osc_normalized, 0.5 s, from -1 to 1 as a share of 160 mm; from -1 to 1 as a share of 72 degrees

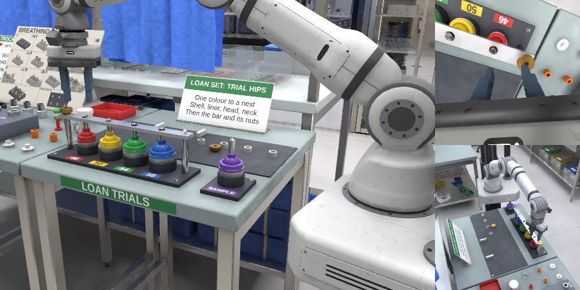R 757 157 139, 0 0 -100, 82 57 0, 41. Camera -105 752 359, 57 -76 -32, -80 -60 2

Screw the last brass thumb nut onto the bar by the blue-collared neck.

[-0.539, -0.438, 0.005, 0.002, -0.004, -0.020, 0.25]
